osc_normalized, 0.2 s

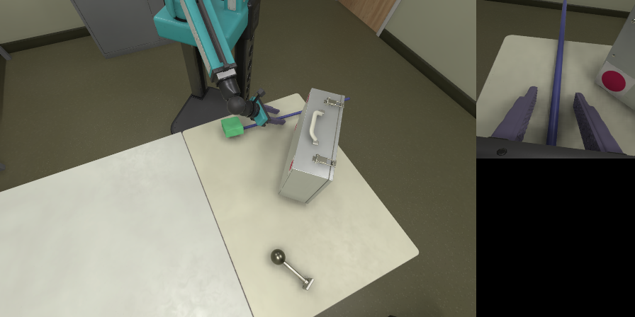R 223 504 17, -53 62 -58, 76 65 0, 56. Camera 911 543 825, -44 -15 -88, -36 93 2

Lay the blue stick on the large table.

[-0.001, -0.003, 0.001, -0.004, -0.013, 0.000, 0.75]
